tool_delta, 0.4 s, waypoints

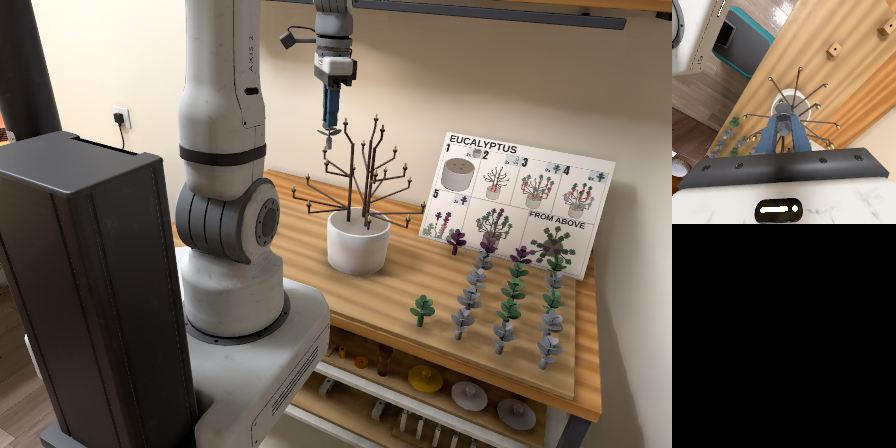R 1 242 894, 0 100 -1, -27 1 96, 19. Base. Camera 1466, 3 48 88, 100 -5 0

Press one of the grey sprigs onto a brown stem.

R516596534499501519481 B500500500
